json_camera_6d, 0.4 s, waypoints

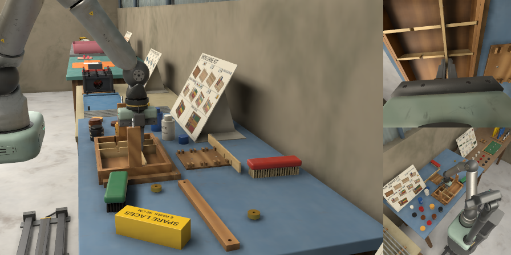R -161 59 1208, -1 96 28, 96 -7 25, 4. Base. Camera 441, 0 -96 -28
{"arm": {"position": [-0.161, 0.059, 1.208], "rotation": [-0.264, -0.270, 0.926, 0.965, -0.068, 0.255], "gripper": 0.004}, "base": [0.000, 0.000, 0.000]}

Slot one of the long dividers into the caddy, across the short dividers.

{"arm": {"position": [-0.161, 0.068, 1.210], "rotation": [-0.264, -0.268, 0.927, 0.965, -0.068, 0.255], "gripper": 0.000}, "base": [0.000, 0.000, 0.000]}
